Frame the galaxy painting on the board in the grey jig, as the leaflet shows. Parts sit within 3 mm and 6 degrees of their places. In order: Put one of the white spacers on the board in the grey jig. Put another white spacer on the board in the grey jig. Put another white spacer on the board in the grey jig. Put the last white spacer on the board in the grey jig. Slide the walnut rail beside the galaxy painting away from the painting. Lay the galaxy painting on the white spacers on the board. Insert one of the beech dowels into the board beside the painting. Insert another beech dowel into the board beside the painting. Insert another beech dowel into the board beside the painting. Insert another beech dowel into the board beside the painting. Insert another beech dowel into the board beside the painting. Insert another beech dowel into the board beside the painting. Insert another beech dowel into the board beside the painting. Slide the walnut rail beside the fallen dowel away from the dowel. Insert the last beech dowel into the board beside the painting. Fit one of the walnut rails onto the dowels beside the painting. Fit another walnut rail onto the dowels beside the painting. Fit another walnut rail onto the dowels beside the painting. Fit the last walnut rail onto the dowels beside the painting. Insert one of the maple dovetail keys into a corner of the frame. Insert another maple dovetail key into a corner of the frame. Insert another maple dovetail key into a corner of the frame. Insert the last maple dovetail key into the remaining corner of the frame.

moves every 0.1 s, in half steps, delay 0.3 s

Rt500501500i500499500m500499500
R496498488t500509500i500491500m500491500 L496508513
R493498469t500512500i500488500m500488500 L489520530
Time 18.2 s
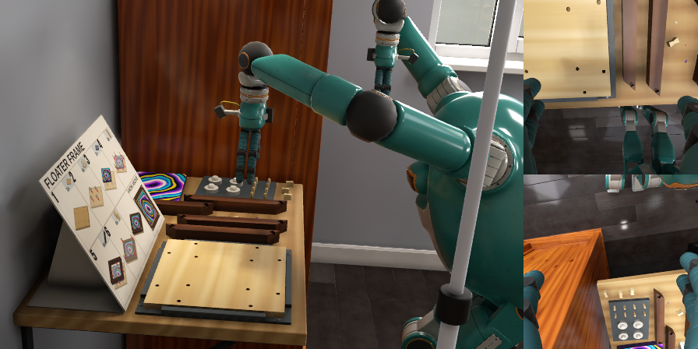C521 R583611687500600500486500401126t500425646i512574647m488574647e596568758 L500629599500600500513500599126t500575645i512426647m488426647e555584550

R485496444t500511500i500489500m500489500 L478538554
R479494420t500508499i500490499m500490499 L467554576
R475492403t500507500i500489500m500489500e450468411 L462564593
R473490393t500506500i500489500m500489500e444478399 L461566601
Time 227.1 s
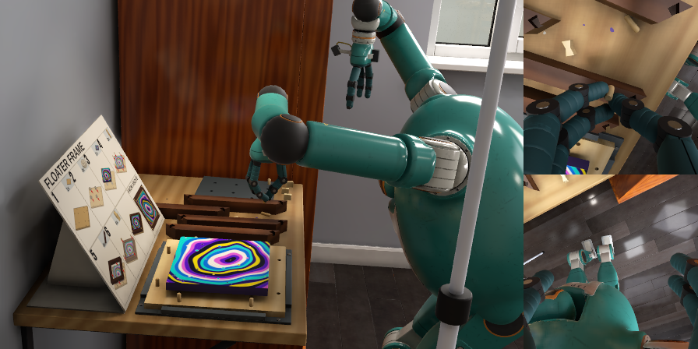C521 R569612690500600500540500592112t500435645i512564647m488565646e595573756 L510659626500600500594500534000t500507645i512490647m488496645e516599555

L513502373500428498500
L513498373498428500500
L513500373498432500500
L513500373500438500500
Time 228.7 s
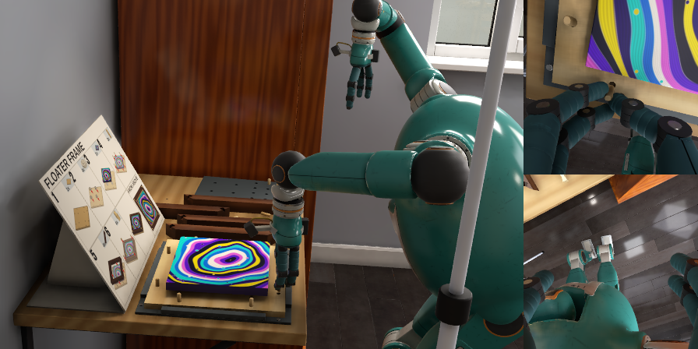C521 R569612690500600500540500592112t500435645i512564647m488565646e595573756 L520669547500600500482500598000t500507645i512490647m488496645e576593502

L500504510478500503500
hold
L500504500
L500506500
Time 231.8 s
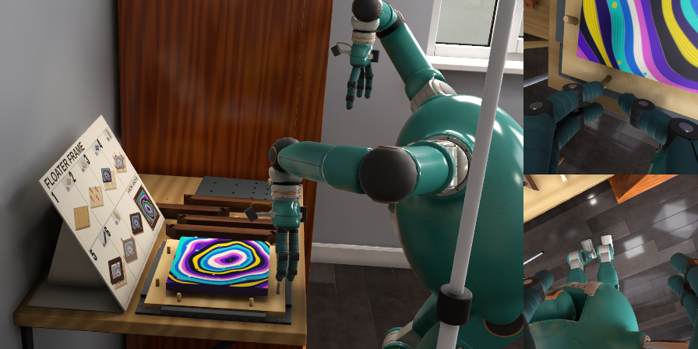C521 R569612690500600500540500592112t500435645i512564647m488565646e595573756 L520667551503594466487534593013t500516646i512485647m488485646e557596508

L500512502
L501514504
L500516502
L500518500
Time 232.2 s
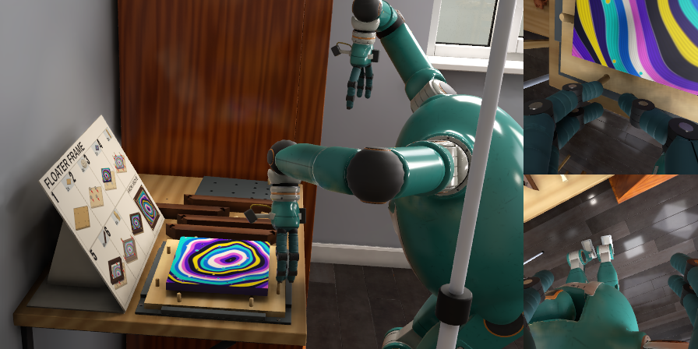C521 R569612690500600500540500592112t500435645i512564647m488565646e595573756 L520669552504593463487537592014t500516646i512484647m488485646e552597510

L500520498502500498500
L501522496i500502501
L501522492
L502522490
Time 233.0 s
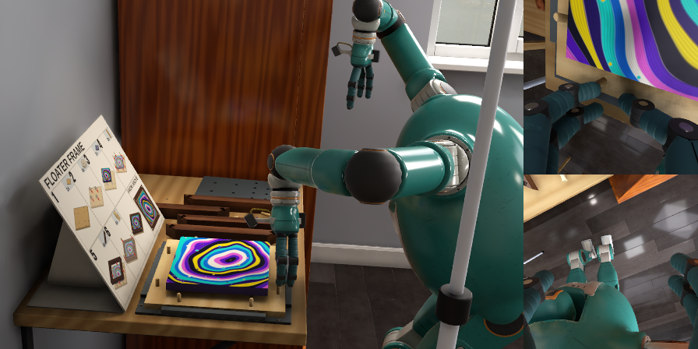C521 R569612690500600500540500592112t500435645i512564647m488565646e595573756 L520671552503592461487539591014t500516646i512483645m488485646e551598510

L500524510i500507502
L500524500i500510501
L502524490i500514500
L502524488i500516499
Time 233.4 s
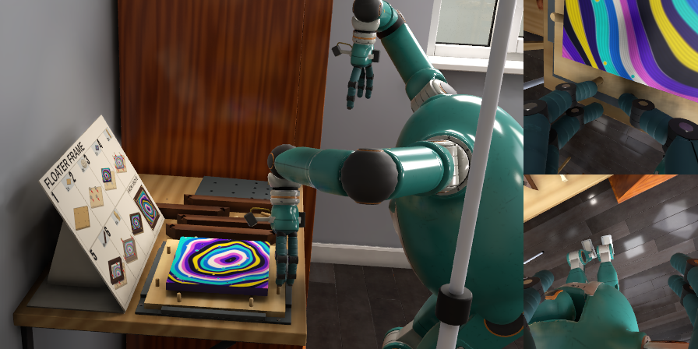C521 R569612690500600500540500592112t500435645i512564647m488565646e595573756 L520671553503592461487539591017t500516646i512478648m488485646e549598511

Li500515498
Li500515498
Li500515498
L501524496i500515498m500499501
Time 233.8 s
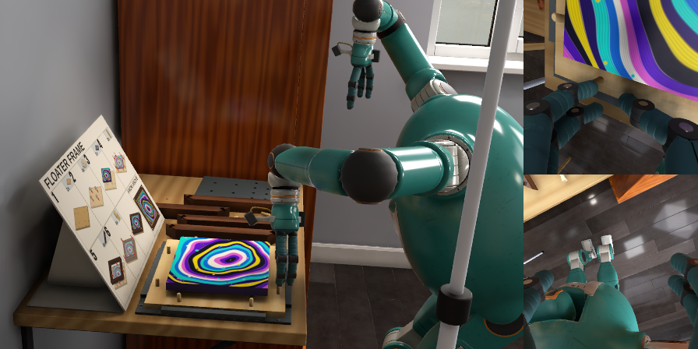C521 R569612690500600500540500592112t500435645i512564647m488565646e595573756 L520671553503592460487540591016t500516646i512480648m488485646e549598511

L501518494i500516497m500499500
L501508494i500516497
L501502496i500515497
L500494498
L500484502i500510497
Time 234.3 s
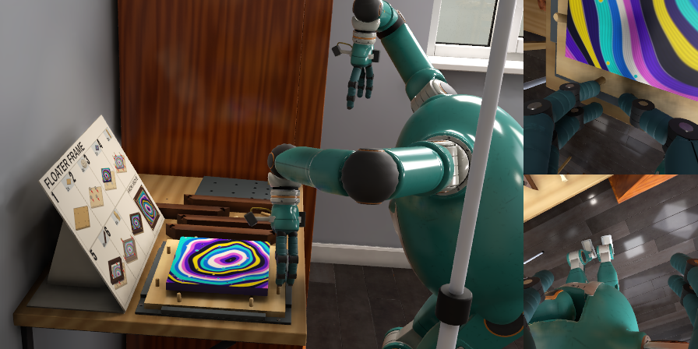C521 R569612690500600500540500592112t500435645i512564647m488565646e595573756 L520671552503592460487540591015t500516646i512482648m488485647e550598511

L499474506i500499499
L499468531502498500500i500491501
L499468561504498499500i500489502
L496476592506496501500e433502551
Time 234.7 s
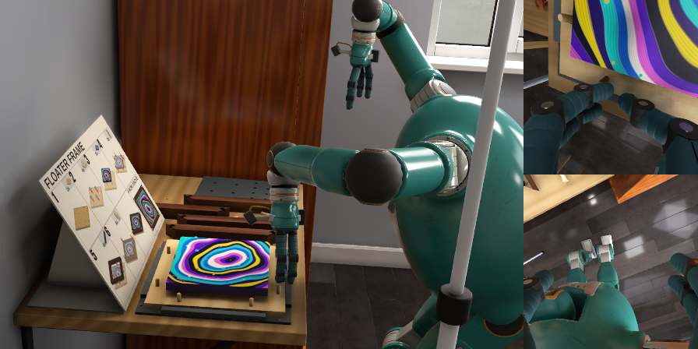C521 R569612690500600500540500592112t500435645i512564647m488565646e595573756 L520669552505593463488538592008t500516646i512496645m488485646e552597510

L495486612506494501500e418500570
L497494622508494501500t500501500
L497498624508492501500i500499500
L497500624510492500500i500499500
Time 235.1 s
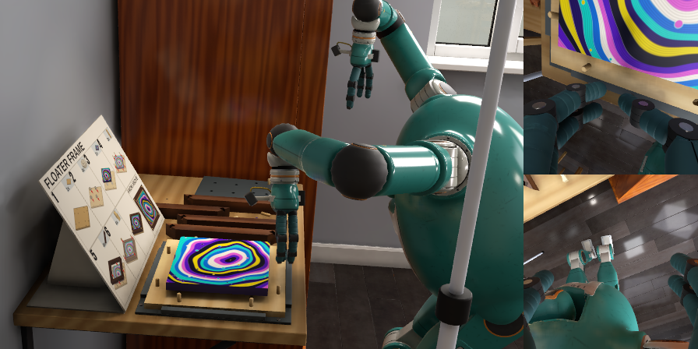C521 R569612690500600500540500592112t500435645i512564647m488565646e595573756 L520662564505594465486535593013t500516646i512487646m488485646e544597516

L497500624510492502500
L497500622512492502500e450504595
L497500624512492502500e459498598
L497500622512490502500
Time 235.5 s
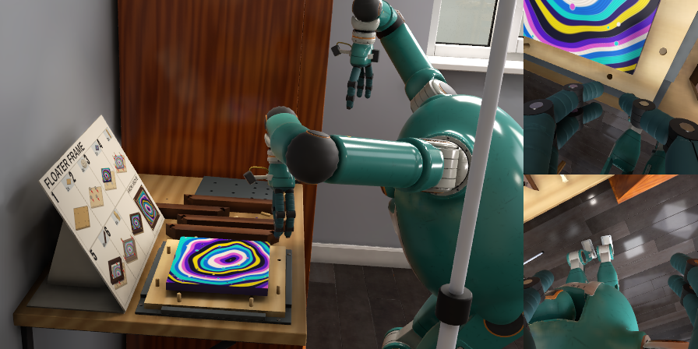C521 R569612690500600500540500592112t500435645i512564647m488565646e595573756 L519661591506596471481530594015t500517646i512485647m488485646e526599534

L497500622512490502500
L497502622513492504500
L495500624513492504500
L495500622511490504500
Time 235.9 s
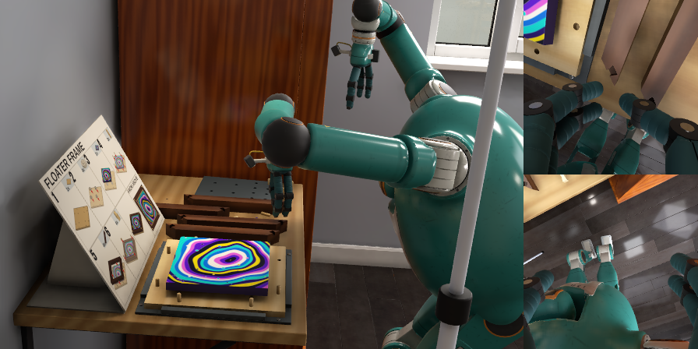C521 R569612690500600500540500592112t500435645i512564647m488565646e595573756 L518661618506598479474522594015t500517646i512485647m488485646e516600556

L497500622511490504500
L497500622511492504500
L497502622511494504500
L497502624511494504500e524500602
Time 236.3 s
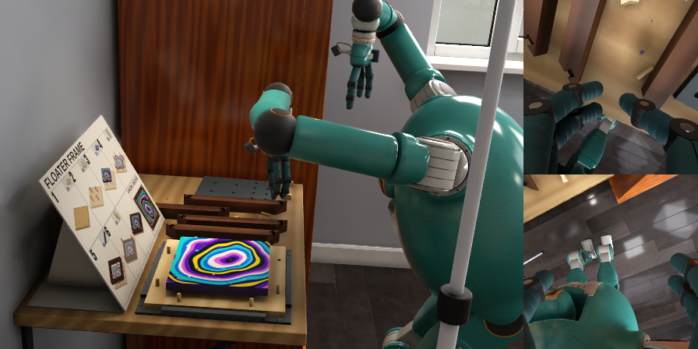C521 R569612690500600500540500592112t500435645i512564647m488565646e595573756 L516661645504599487467513593015t500517646i512485647m488485646e513602578

L497504622509494505500
L496510616509494505500
L496518606507494503500
L498528575
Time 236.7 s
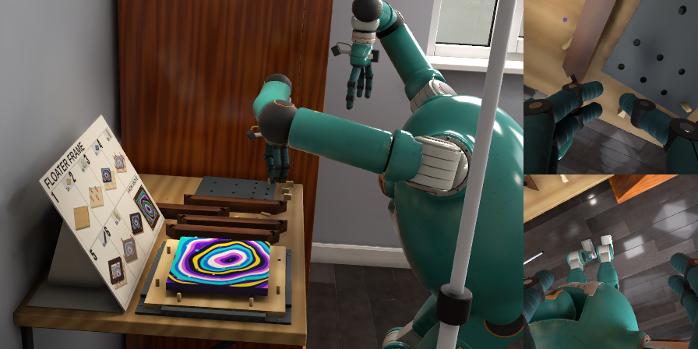C521 R569612690500600500540500592112t500435645i512564647m488565646e595573756 L515661672502600495462506592015t500517646i512485647m488485646e516603600

L499532545504498501500
L497522519
L499508504502500502500
hold
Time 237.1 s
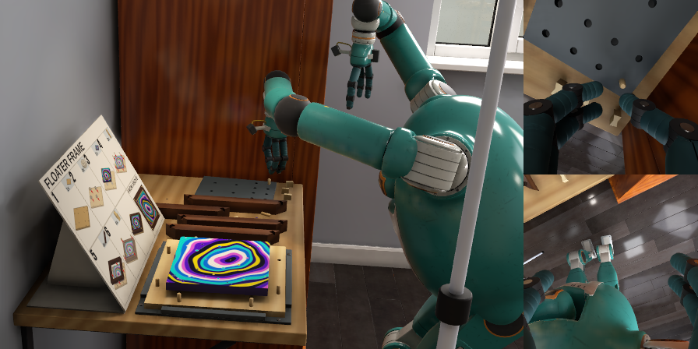C521 R569612690500600500540500592112t500435645i512564647m488565646e595573756 L514665694501600498458502591015t500517646i512485647m488485646e524606621

hold
L500514498
L500526498
L500530498
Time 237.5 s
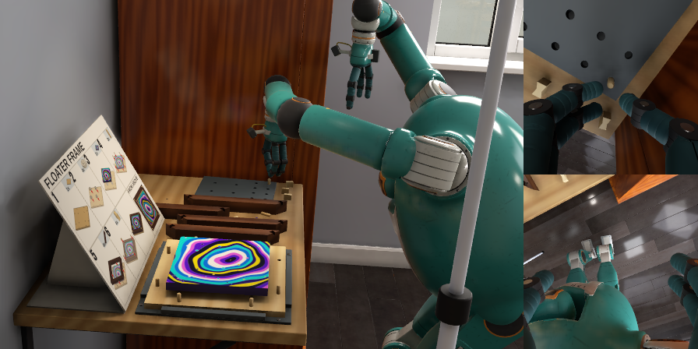C521 R569612690500600500540500592112t500435645i512564647m488565646e595573756 L514668696500600500457500590015t500517646i512485647m488485646e525608623

L500526500
L500516500
hold
hold
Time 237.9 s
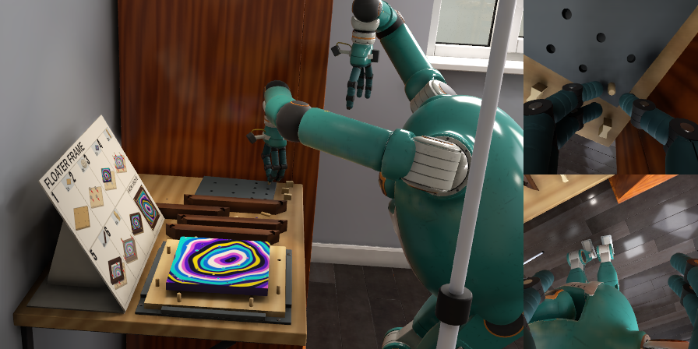C521 R569612690500600500540500592112t500435645i512564647m488565646e595573756 L514672696500600500457500590015t500517646i512485647m488485646e525610622

Lt500496500i500504500m500503500
Lt500495500i500505500m500504500
Lt500495500i500505500
Lt500495500i500505500m500504500
Lt500495500i500505500m500504500
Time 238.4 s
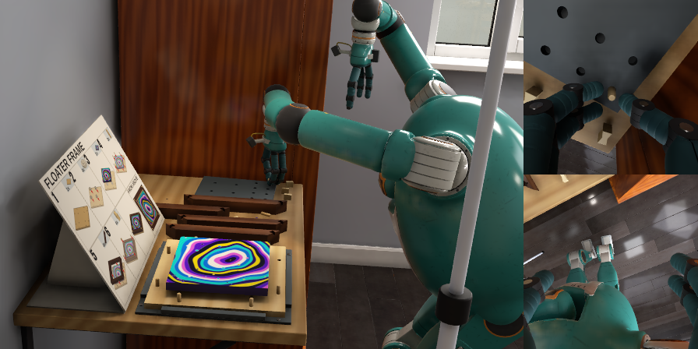C521 R569612690500600500540500592112t500435645i512564647m488565646e595573756 L514674696500600500457500590012t500515646i512486647m488486646e525611622

Lt500495500i500505500m500504500
Lt500500499i500501500m500504500
Lt500501499i500500499m500504500
Lt500498499i500503499m500499500
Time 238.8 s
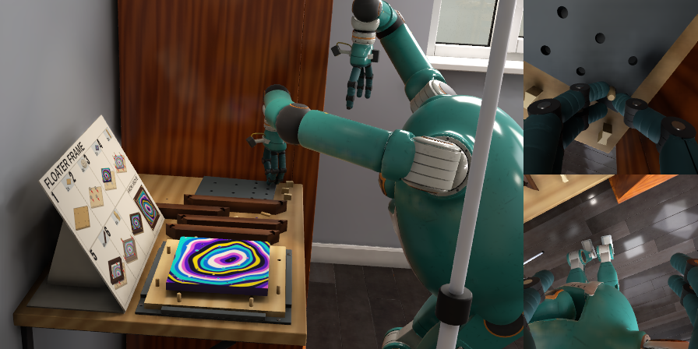C521 R569612690500600500540500592112t500435645i512564647m488565646e595573756 L514674696500600500457500590002t500510646i512491647m488490646e525611622

Lt500494498i500505498m500501499
Lt500490497i500507498m500503498
Li500508497m500504498
hold
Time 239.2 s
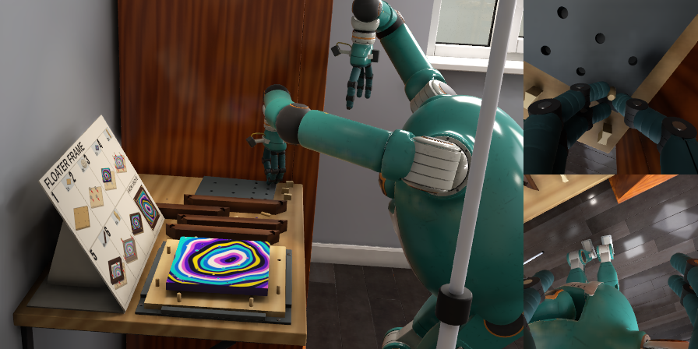C521 R569612690500600500540500592112t500435645i512564647m488565646e595573756 L514674696500600500457500590001t500510645i512491647m488493646e525611622

L500494500i500510496
L500486500t500494498
L500476498
L498470488500496500500
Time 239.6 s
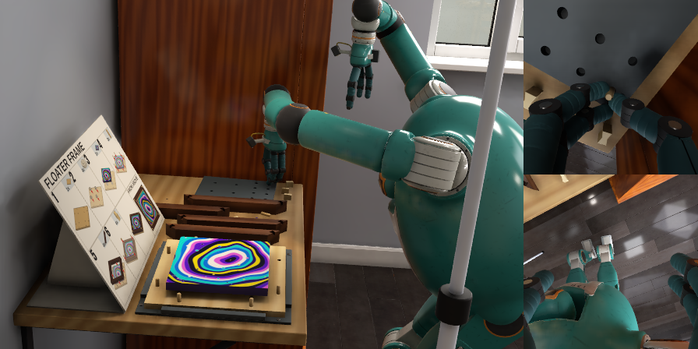C521 R569612690500600500540500592112t500435645i512564647m488565646e595573756 L514674696500600500457500590000t500507645i512491647m488495645e525611622

L495466454500486500500
L491466418500476500500
L489476388500464500500
L487488375500456498500
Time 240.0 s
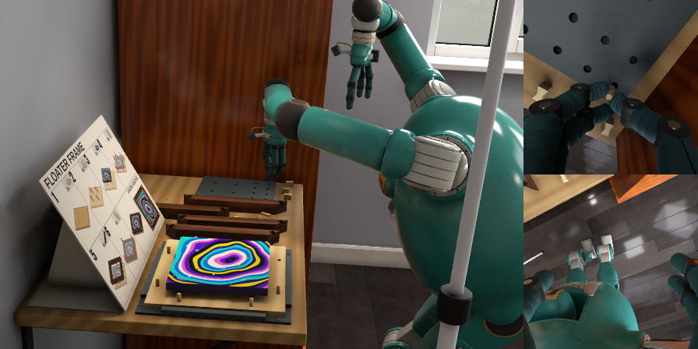C521 R569612690500600500540500592112t500435645i512564647m488565646e595573756 L514669694500600500455500589000t500507645i512491647m488496645e524609621

L486496371500450498500
L486498371500444498500
L488500370500442498500
L488502368498440498500
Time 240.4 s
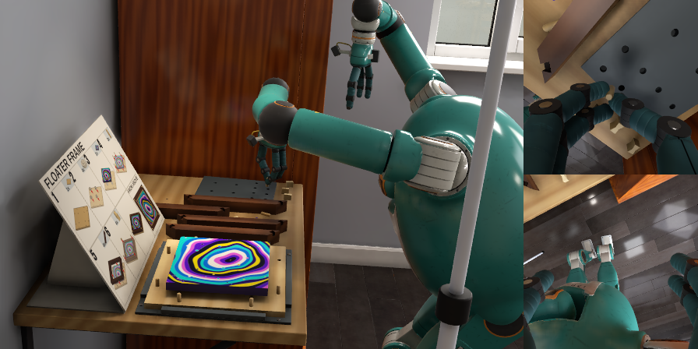C521 R569612690500600500540500592112t500435645i512564647m488565646e595573756 L512664670500600500432499574000t500507645i512491647m488496645e515604599

L486500371498440498500e515484374
L486500371498442498500e525486377
L486500371498446500500e535490377
L486504371498450500500e546490379
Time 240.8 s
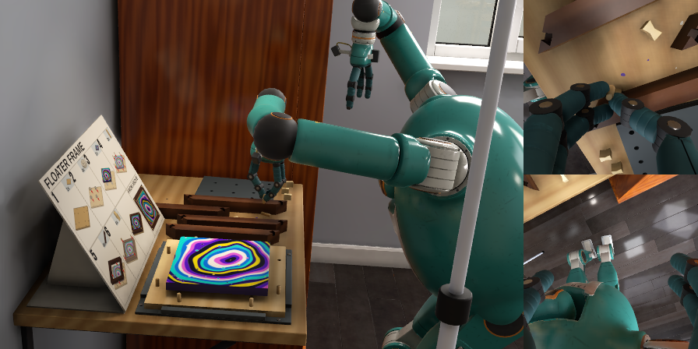C521 R569612690500600500540500592112t500435645i512564647m488565646e595573756 L509664641500600500407500538000t500507645i512491647m488496645e513602570

L487508375500456498500e552492391
L488510386500462498500
L493520414498474500500
L494526448498486500500
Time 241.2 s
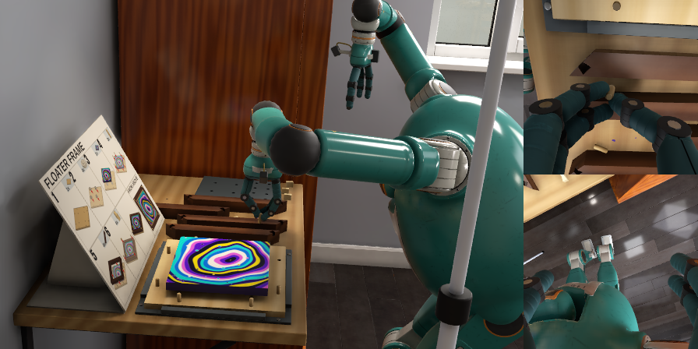C521 R569612690500600500540500592112t500435645i512564647m488565646e595573756 L507665613499600500400499499000t500507645i512491647m488496645e521600544

L496520476
hold
L500500500500500500500
hold
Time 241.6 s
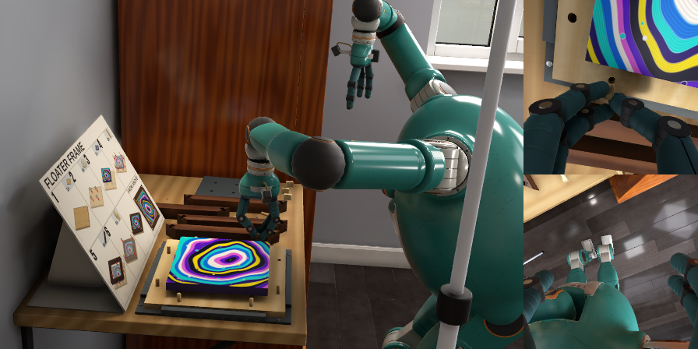C521 R569612690500600500540500592112t500435645i512564647m488565646e595573756 L506669597500600500402500482000t500507645i512491647m488496645e530600528

L500500500500500498500
L496500501494500489500
L494500501491500481500
L494502503494500485500
L498504502
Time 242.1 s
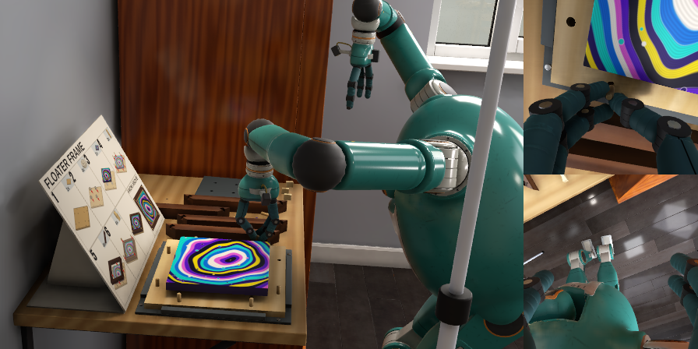C521 R569612690500600500540500592112t500435645i512564647m488565646e595573756 L505669596502600499402502482000t500507645i512491647m488496645e531600528

L502506500
L500506500
L500506500
L500506500
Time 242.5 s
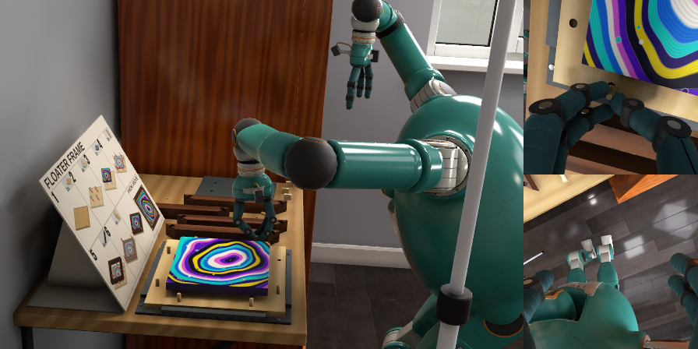C521 R569612690500600500540500592112t500435645i512564647m488565646e595573756 L505670597511599496402510482000t500507645i512491647m488496645e527601532

hold
hold
Lt500496498i500508497
Lt500499499i500503499m500501500
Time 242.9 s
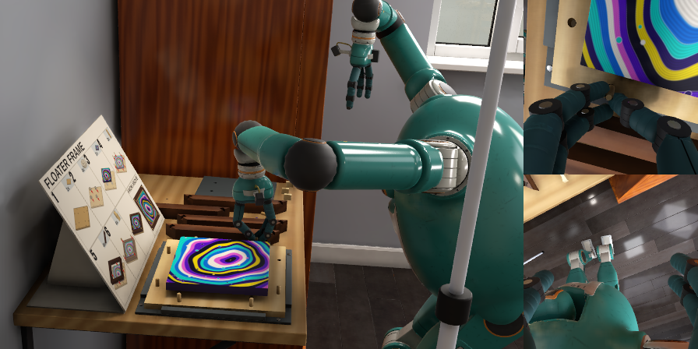C521 R569612690500600500540500592112t500435645i512564647m488565646e595573756 L505671597510599496402509482000t500507645i512491647m488496645e527602531

Lt500501500i500499500m500499500
Lt500502500i500498500m500497500
Lt500503500i500497500m500496500
Lt500504500i500496500m500495500
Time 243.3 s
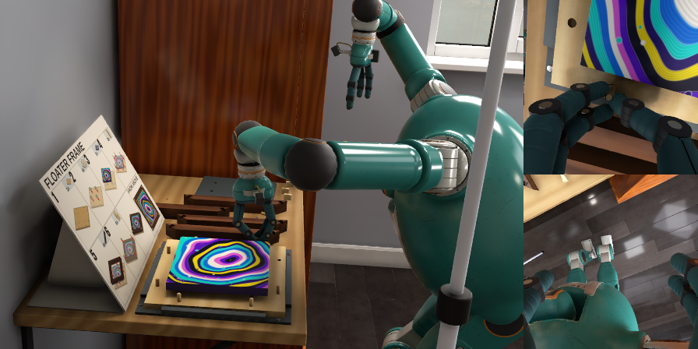C521 R569612690500600500540500592112t500435645i512564647m488565646e595573756 L505671597510599496402509482000t500507645i512490648m488496645e527602531

Lt500508500i500494499m500493501
Lt500506500i500497499
Lm500495501
Lm500497501
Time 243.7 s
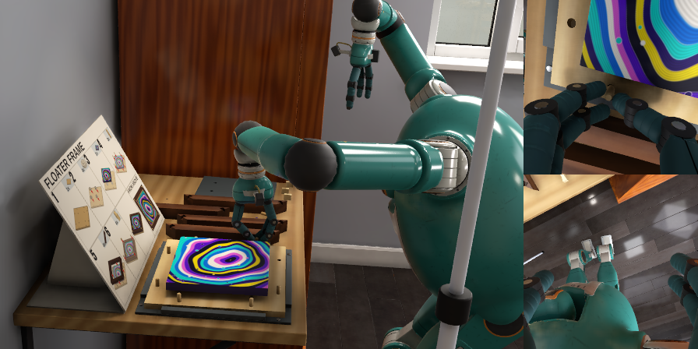C521 R569612690500600500540500592112t500435645i512564647m488565646e595573756 L505671597510599496402509482004t500511645i512487648m488492645e527602531

Li500501500
L500492500
L498484500500502498500
L494480501502502490500
L488482502507502481500
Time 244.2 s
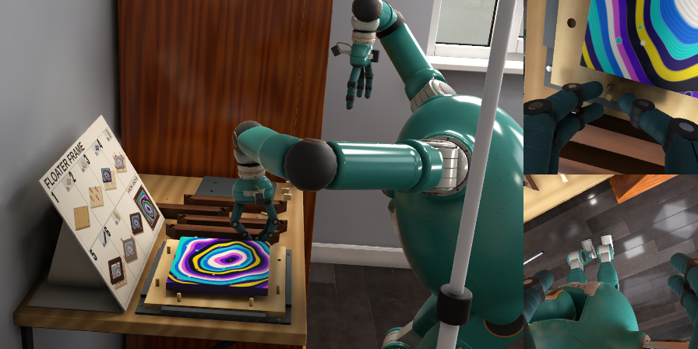C521 R569612690500600500540500592112t500435645i512564647m488565646e595573756 L505671597510599496402509482013t500516645i512484647m488486646e527602531

L484490502508502476500
L482498503510504476500
L484502502510504476500
L486504502508502476500
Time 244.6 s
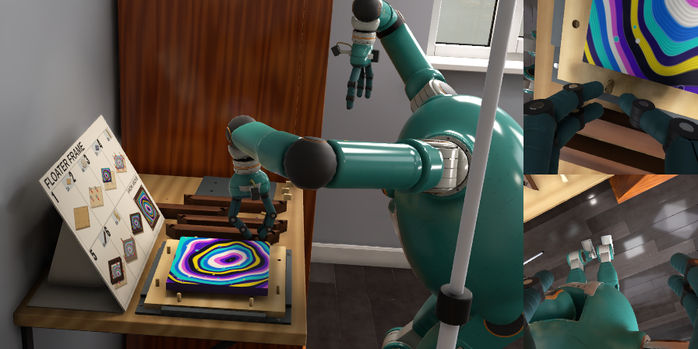C521 R569612690500600500540500592112t500435645i512564647m488565646e595573756 L504667597518598498403517483013t500516645i512485647m488486646e527602532

L490506500504502485500
L496510501
L500512500
L500512500
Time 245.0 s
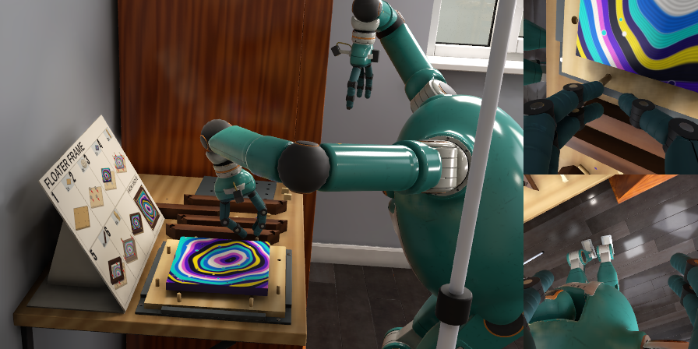C521 R569612690500600500540500592112t500435645i512564647m488565646e595573756 L501667598535594505407535487013t500516645i512485647m488486646e524605535

L498514498
L498516498
L500518500
L502520500i500499501
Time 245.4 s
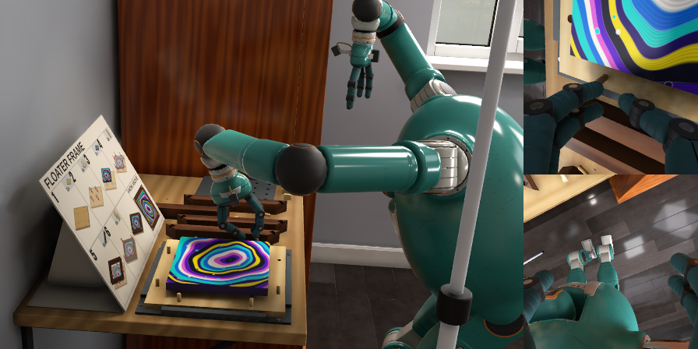C521 R569612690500600500540500592112t500435645i512564647m488565646e595573756 L500669598537593505408537488013t500516645i512485647m488486646e523606536

L504522499
L508526499i500499502
L510526500i500499503
L508524499i500498504e503498495
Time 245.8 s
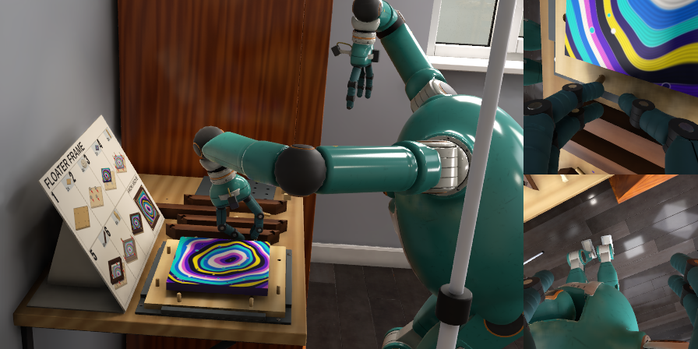C521 R569612690500600500540500592112t500435645i512564647m488565646e595573756 L500670598537593505408538488013t500516645i512486645m488486646e523607537

L502524498e502498498
L495524497i500497505e500506498
L491526497i500497505
L490526498i500498505
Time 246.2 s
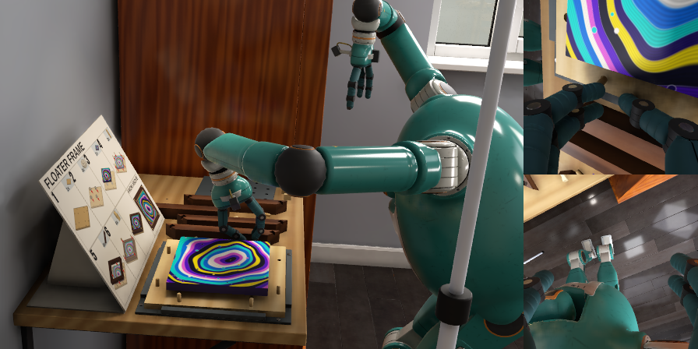C521 R569612690500600500540500592112t500435645i512564647m488565646e595572756 L501671598538593504408538488012t500516645i512487644m488486646e523607537

L500526498
L510526498
L512526498i500503503
L508526499i500504503
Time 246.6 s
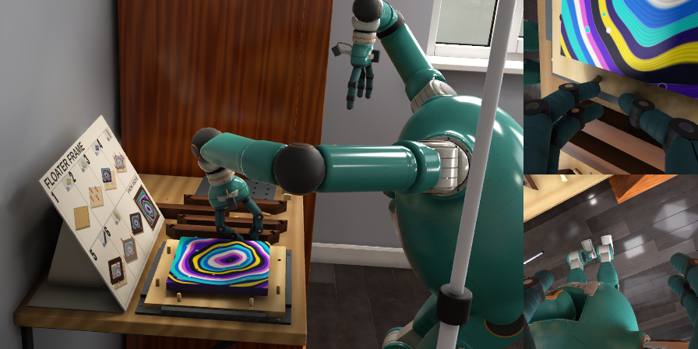C521 R569612690500600500540500592112t500435645i512564647m488565646e595573756 L499671598538592504408538488015t500516645i512481647m488486646e522607538

hold
Li500504502
L504526499t500504500i500499502m500495501
L506520499t500510500i500492502m500489501
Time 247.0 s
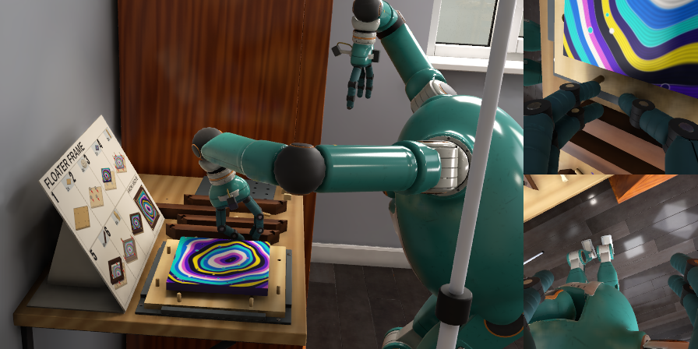C521 R569612690500600500540500592112t500435645i512564647m488565646e595573756 L500671598538592504408538488015t500516645i512482647m488486646e523607537

L508510499i500490501m500490500
L506502499i500488501
L504492499i500489501
L502478500i500497499
L498470502500502502500i500502498
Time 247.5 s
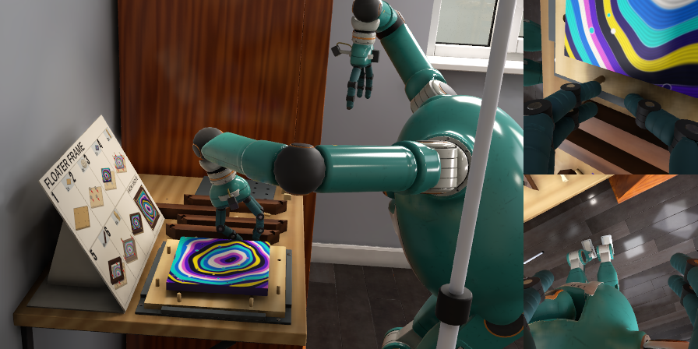C521 R569612690500600500540500592112t500435645i512564647m488565646e595573756 L500671598538592504408538488023t500522646i512483647m488480647e523607537

L497470519501512504500
L498472539501526506500
L500478563500544510500
L498484579500560512500
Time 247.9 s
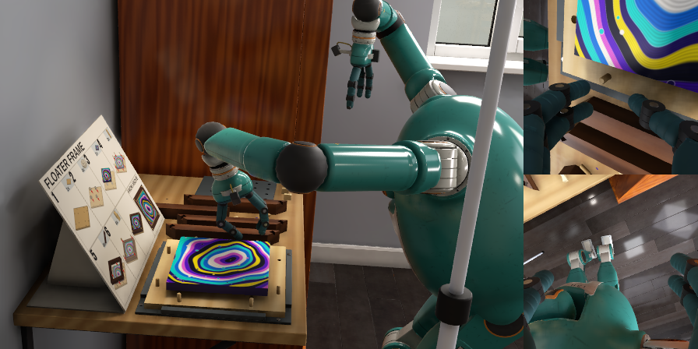C521 R569612690500600500540500592112t500435645i512564647m488565646e595573756 L501667598537593504408537488034t500526645i512473647m488475646e524605536

L499492583502568514500
L500496577506568515500e479494570
L501498571508568515500e485492561
L501500569508568513500
